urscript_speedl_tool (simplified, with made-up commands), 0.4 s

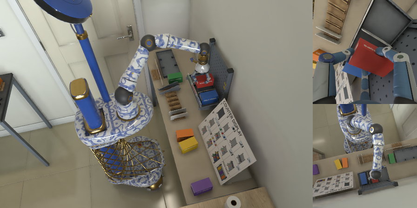R 209 1176 1111, 0 100 -1, 98 0 21, 59, tips 0 -36 146, 33 19 146, -33 19 146. Base. Camera 2217, -6 79 61, 100 8 0

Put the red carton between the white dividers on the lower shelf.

speedl(in_tool([-0.010, -0.008, 0.057, -0.02, 0.02, 0.02]), a=5)
rq_move(175)
set_thumb([0.000, 0.000, 0.000])
set_index([-0.002, 0.003, -0.002])
set_middle([0.000, 0.000, 0.000])
set_base([0.000, 0.000, 0.000])
